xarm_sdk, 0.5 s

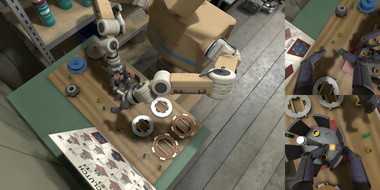R 456 -2 69, 16 47 -87, 95 -32 0, 15, tips 0 -16 146, 0 15 146. L 557 65 128, 33 -51 -79, -85 -53 -1, 33, tips 0 25 146, 0 -24 147. Base. Camera 731 404 970, -32 -30 -90, -72 70 2
right.set_servo_cartesian([455.7, -2.1, 69.0, 180.0, -30.0, 71.2])
right.set_gripper_position(101)
right.move_thumb(0.0, -16.3, 145.8)
right.move_index(0.0, 15.2, 146.0)
left.set_servo_cartesian([557.3, 64.5, 128.1, -179.5, -37.7, -58.2])
left.set_gripper_position(221)
left.move_thumb(0.0, 25.1, 146.1)
left.move_index(0.0, -24.4, 147.0)
base.move(0.0, 0.0, 0.0)

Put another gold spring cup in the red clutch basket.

right.set_servo_cartesian([455.6, -2.0, 68.8, 180.0, -30.0, 71.2])
right.set_gripper_position(130)
right.move_thumb(0.0, -18.9, 145.7)
right.move_index(0.0, 16.7, 145.7)
left.set_servo_cartesian([557.3, 64.5, 128.0, -179.5, -37.6, -58.2])
left.set_gripper_position(222)
left.move_thumb(0.0, 24.5, 146.1)
left.move_index(0.0, -24.5, 146.9)
base.move(0.0, -0.1, 0.0)
